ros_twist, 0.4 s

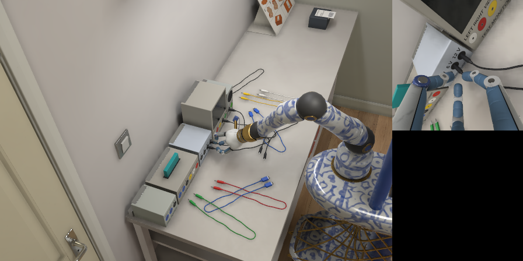R 620 81 904, 75 -3 -66, -66 -4 -75, 18, tips 0 -16 144, 15 10 145, -15 10 145. Base. Camera 68 1230 2287, 35 -61 -71, -90 -43 -8

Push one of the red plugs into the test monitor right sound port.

twist: {linear: {x: -0.011, y: 0.000, z: 0.015}, angular: {x: 0.09, y: 0.03, z: 0.00}}
gripper: {position: 0.023}
thumb: {thumb_x: 0.000, thumb_y: -0.003, thumb_z: 0.001}
index: {index_x: 0.000, index_y: 0.000, index_z: 0.000}
middle: {middle_x: 0.000, middle_y: 0.000, middle_z: 0.000}
cmd_vel: {linear: {x: 0.000, y: 0.000}, angular: {z: 0.000}}
